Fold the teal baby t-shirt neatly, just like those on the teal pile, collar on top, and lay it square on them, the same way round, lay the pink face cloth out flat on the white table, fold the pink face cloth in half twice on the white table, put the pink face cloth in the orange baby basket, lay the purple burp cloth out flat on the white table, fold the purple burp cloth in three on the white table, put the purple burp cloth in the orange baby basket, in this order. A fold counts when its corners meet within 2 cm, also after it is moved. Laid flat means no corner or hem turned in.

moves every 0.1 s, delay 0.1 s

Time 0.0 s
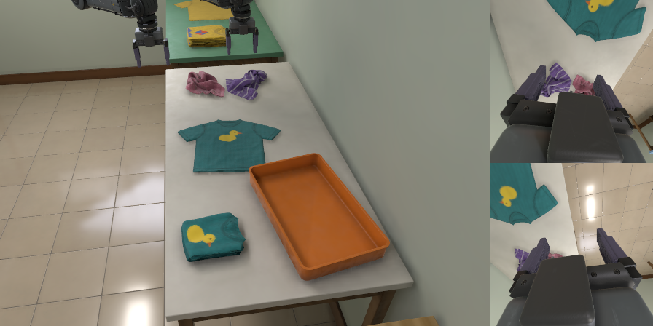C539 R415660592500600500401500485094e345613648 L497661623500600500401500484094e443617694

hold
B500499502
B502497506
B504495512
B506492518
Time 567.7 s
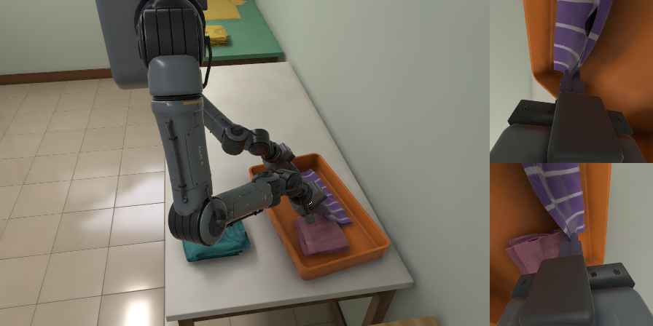C539 R564721460562575521572434524003e478645384 L546724512562576520428566476006e443651542

R495503498 L494507497
R495503499 L494506498
R496502499 L495504498
R497501499 L497503499
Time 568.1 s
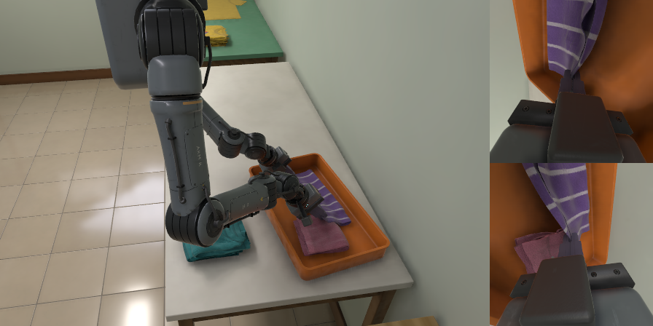C539 R561723460562575521572434524003e476645384 L543727511562576520428566476006e442651541

R498501499 L498502499
R498501499 L498502499
L497502499
R499500500
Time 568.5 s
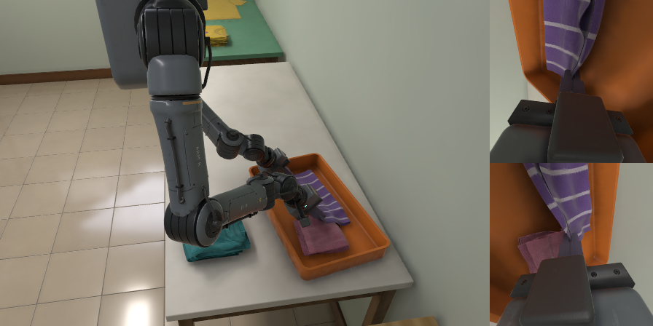C539 R560723459562575521572434524003e476645383 L542728510562575520428566476006e442651541

hold
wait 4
R499500500
hold
hold
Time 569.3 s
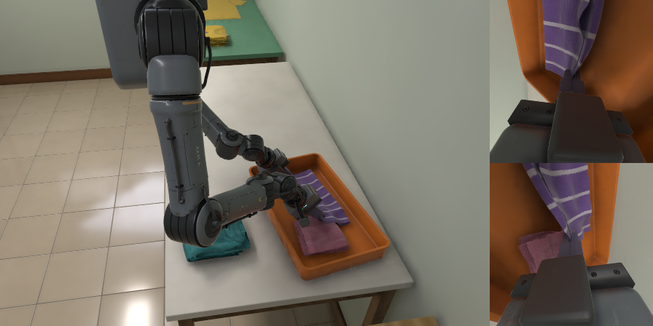C539 R560723459562575521572434524003e475645383 L542728510562576520428566476006e441651541

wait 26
R500500500500500500515 L500500500500500500513
hold
hold
hold
hold
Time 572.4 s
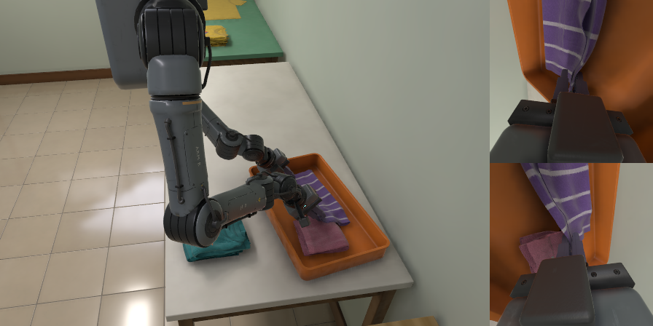C539 R560723459562575521571434524015e475645383 L541728510562576520428566476019e441651541

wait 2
R500499500
R501499500 L501499500
hold
R501499500 L501499501
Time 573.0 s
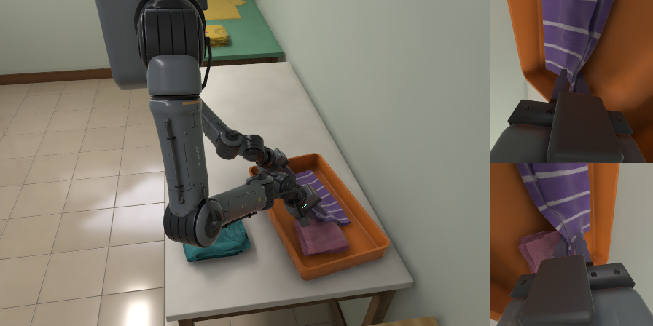C539 R560723459562575521572434524018e475645383 L542728510562576520428566476019e441651541

L501499501
R501498500 L501499500
R501498501 L501498500
R502498501 L502497500
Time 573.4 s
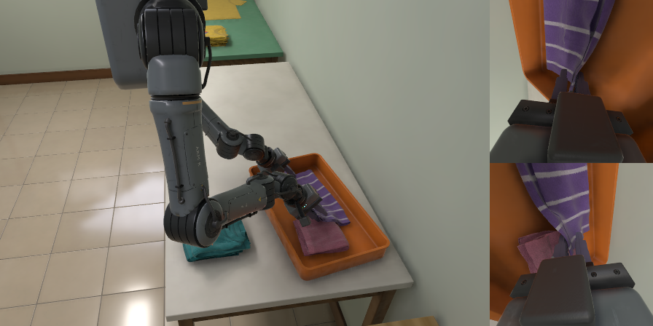C539 R560722459562575521572434524018e476645383 L542728510562576520428566476019e442651541

R500497500 L500497501
R499496499 L499496500
R495495498 L495495498
R493494498 L493494497
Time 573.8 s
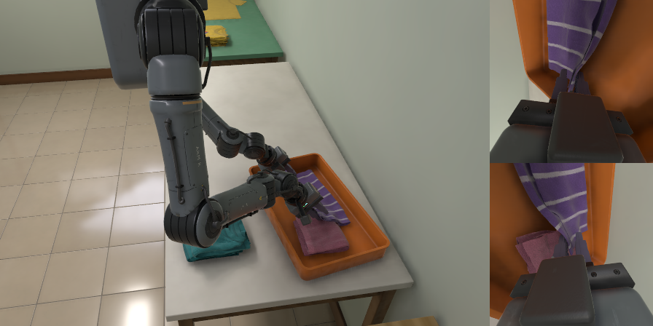C539 R561721459562575521572434524018e476645383 L542726511562575520428566476019e441651541

R491492497 L491492497
R490490497 L490490497
R491488497 L490488497
R492486497500500501500 L491486497500500501500
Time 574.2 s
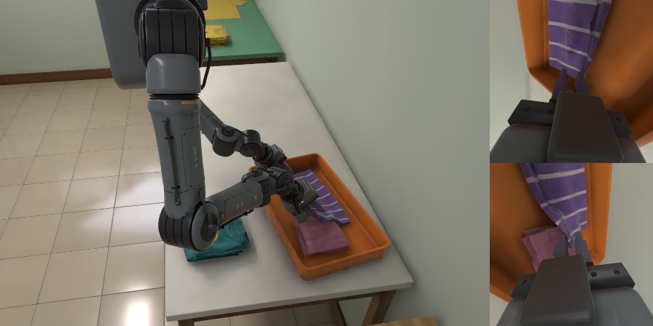C539 R557717458562575521572434524018e473644379 L538723509562576520428565476019e438650542

R493484498500500502500 L493485498500500502500
R495484498499500502500 L495485498500500502500
R496486499499500503500 L497485498499500503500
R497489500499500504500 L498487499499500504500
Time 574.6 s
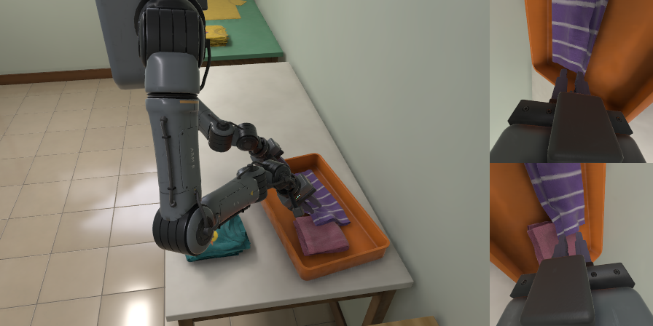C539 R554711457561577520573436524018e472642376 L535716508561577520427564476019e436650543

R499491500498500504500 L500489500499500504500
R500492499498500504500 L501490500498500504500
R501494499499500504500 L501492500498500504500
R500495500499500504500 L501494501499500503500
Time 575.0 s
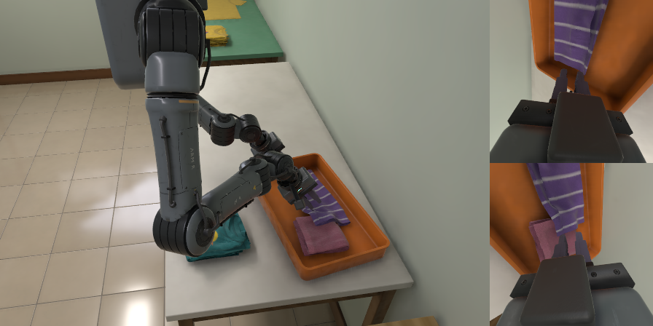C539 R553706457556581518577441526018e472642375 L535711508556581518423559475019e436650543

R500496500499500503500 L501495500500499503500
R500497501499500502500 L501495500500500502500
R501498500499500502500 L501496500499500502500
R501498501500500502500 L501497502499500502500
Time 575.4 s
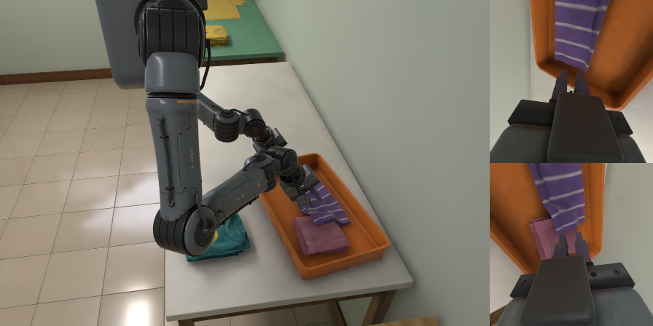C539 R553704457552584517579445527018e472642376 L535708508552583517421555474019e438650543

hold
hold
R500500500
hold
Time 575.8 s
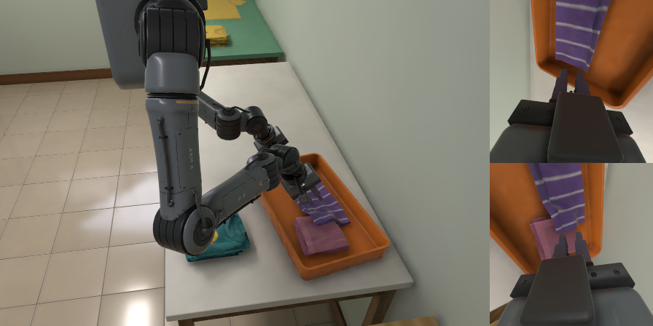C539 R553704457551585517580447527018e472642376 L535708508551585517420553473019e438650543

hold
hold
R505503502
R511505503
R514506505e503506513
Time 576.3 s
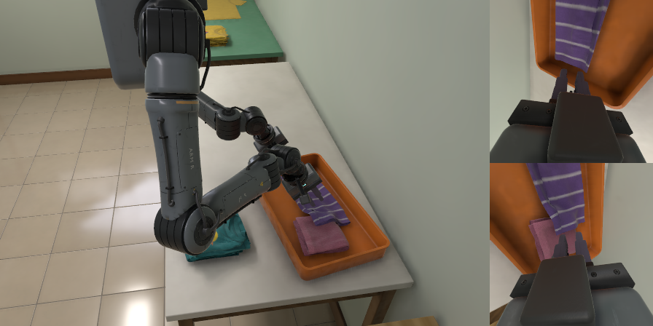C539 R555705458551585517580447527018e472643377 L535708508551585517420553473019e438650543

R516508505
R518510506
R519511506
R519512506
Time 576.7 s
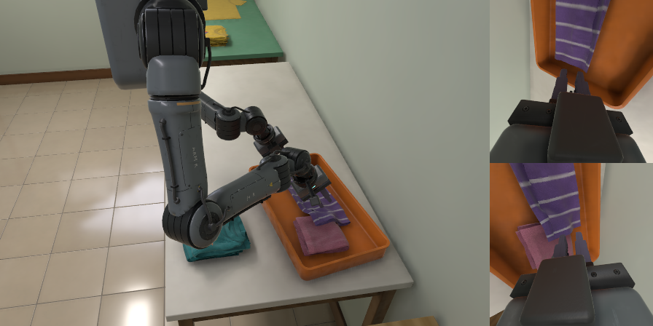C539 R562709460550585517580447527018e475645383 L535708508551585517420553473019e438650543

R518514505
R513515504
R507515502
R503515501
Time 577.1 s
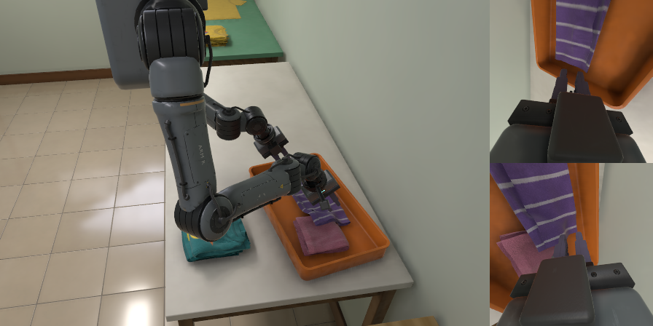C539 R569715462551585517580447527018e480647389 L535708508551584517420553473019e438650543

R502514500
R501510499
R499506499
R498505499
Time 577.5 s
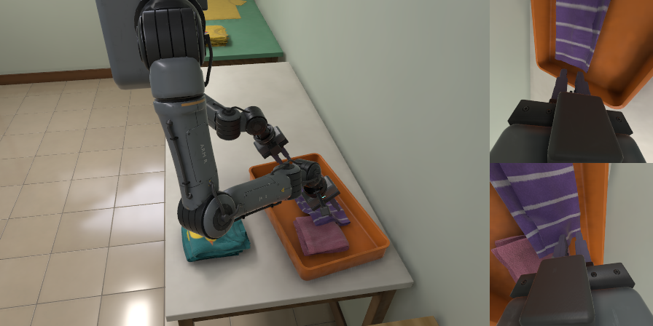C539 R570720462551585517580447527018e481647391 L535708508551585517420553473019e438650543

R497504498
R497503498
R497502499
R497501499
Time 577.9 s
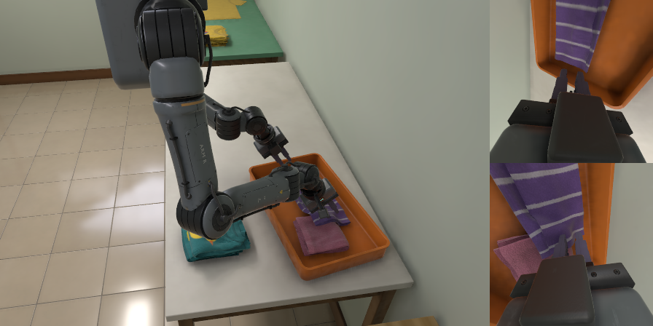C539 R569722461551585517580447526018e481647391 L535708508551585517420553473019e438650543

R497501499
R497501499
hold
R499500500
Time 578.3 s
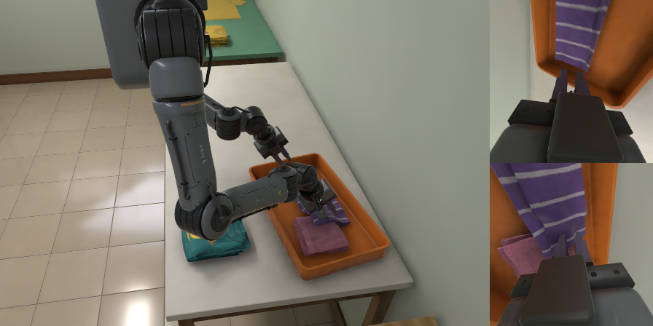C539 R567722461551585517580447527018e480647390 L535708508551585517420553473019e438650543

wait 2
R499500499
hold
R499500498
R498500498
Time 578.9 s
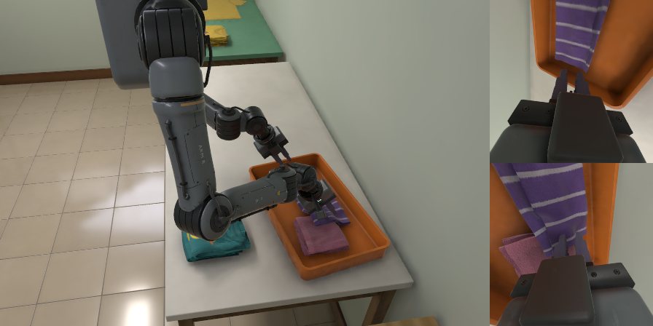C539 R567722461551585517580447527018e480647390 L535708508551585517420553473019e438650543

R497501498
R497501498
hold
R499500499
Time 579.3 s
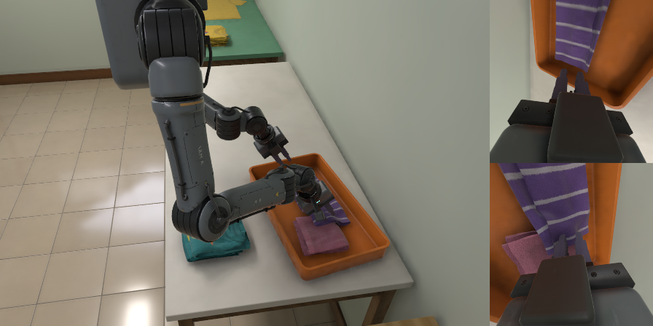C539 R566723460550585517580447527018e479647389 L535708508551585517420553473019e438650543

R500500499
hold
hold
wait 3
R499499499
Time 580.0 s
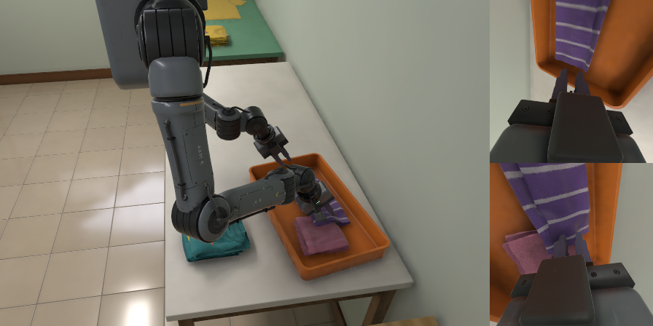C539 R566723459551585517580447527018e478647388 L535708508551585517420553473019e438650543

hold
R499498499
R498497499
R497495499
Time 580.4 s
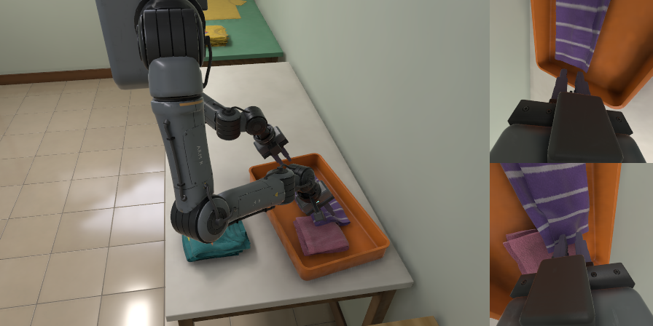C539 R565722459551585517580447527018e478647388 L535708508551585517420553473019e438650543

R496493499
R493488498
R491483497
R490479498
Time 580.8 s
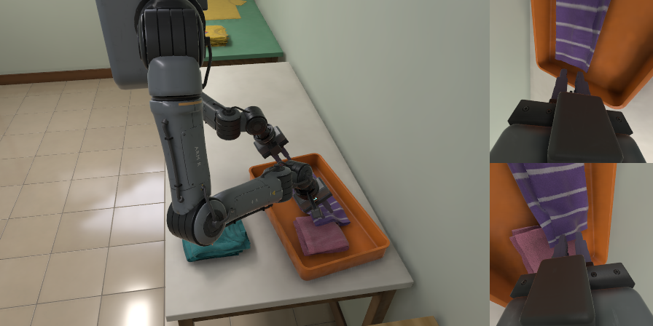C539 R563717458551585517580447527018e477646385 L535708508551585517420553473019e438650543

R489477498
R490479498
R492482498
R493485499
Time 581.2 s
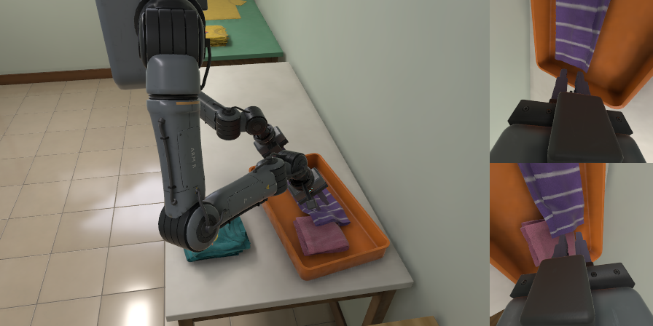C539 R558708457551585517580447527018e474644380 L535708508551585516420553473019e438650543

R494488500e495499498
R497494500
hold
hold
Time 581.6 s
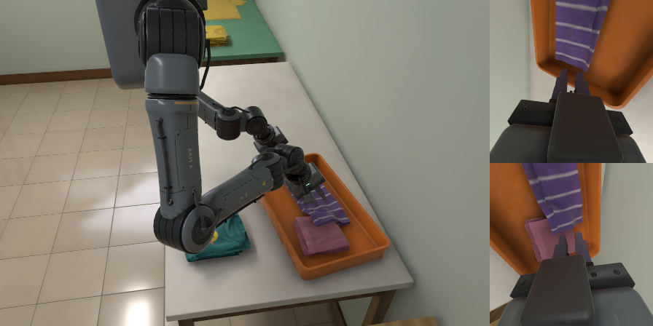C539 R556704457550585517580447527018e472643379 L535708508551585517420553473019e438650543

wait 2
R498496499500500500540 L498496500500500500540
R496492498500500499540 L497491499500500500540
R494489498500500499540 L496488498501500499540
R492487498500500499540 L495485498501500498540
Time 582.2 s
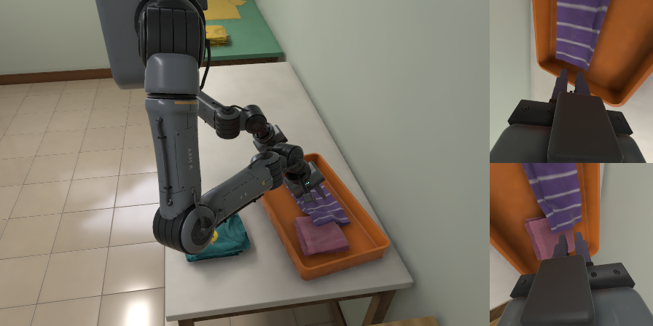C539 R556702457551584517580446526018e472643377 L535706508551585516420553473019e438650543

R491483498501500498540 L493480498501500498540
R489479497501500497540 L491476498501500498540e494500490
R487475496501500497540 L490473496501500497540e484499478
R485473496501500497530 L489471496501499497535e477498470
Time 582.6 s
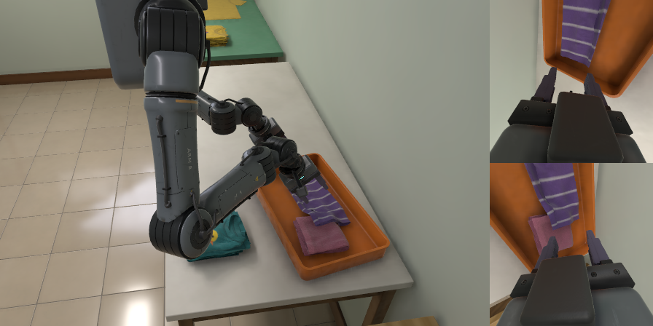C539 R551694456554583518578444526064e471640372 L532697507554583517421556474059e437650542

R485473496501500497500 L488469496501500497500e475496466
R486473496501500497500 L489469497502500497500e473493465
R487474497501500497500 L490472498502499497500e476491468
R489477497501500497500 L491475498501499497500e479490473
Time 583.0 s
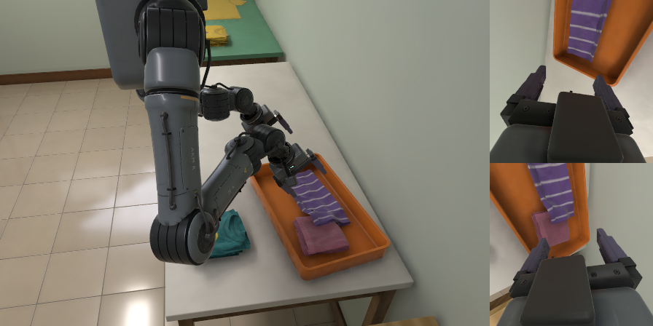C539 R545682454557580519576440525094e474635364 L526683505557580518424560475094e426648528

R491482497500501497500 L493479499501500497500e481490476
R493486498500501498500 L494483498501500498500e483490478
R495489499 L495487499e487491482
R496492498500500499500 L497491498501500499500e490493487
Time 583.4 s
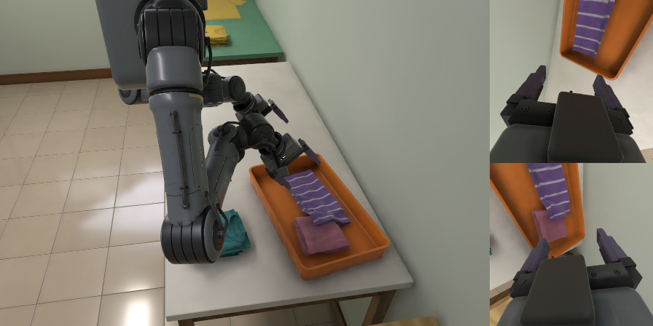C539 R540673453560577520573436524094e478635365 L523673505560577520427563476094e417643515

R498496499 L499495499e494496493
R500499499 Le498499498
hold
hold
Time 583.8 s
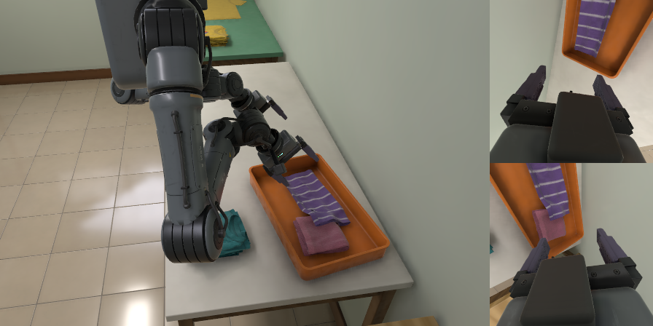C539 R539671452561577520573436524094e478635365 L522671504561577520427564476094e415642513

hold
hold
hold
hold
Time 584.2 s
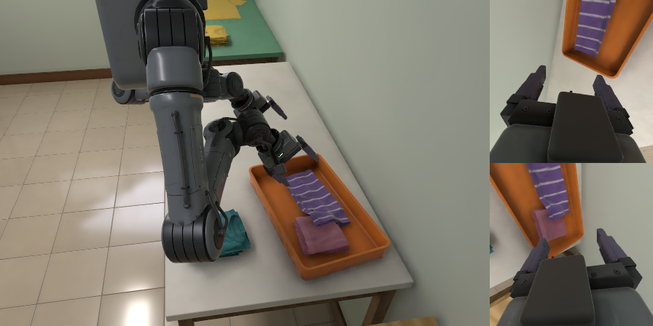C539 R539671452561577520573436524094e478635365 L522671504561577520427564476094e415642513

hold
hold
hold
hold
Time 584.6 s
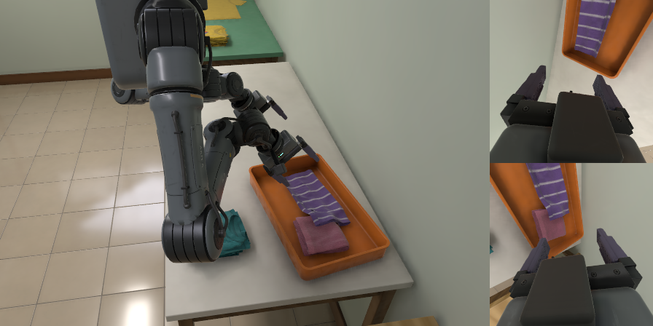C539 R539671452561577520573436524094e478635366 L522671504561577520427564476094e415642513

done
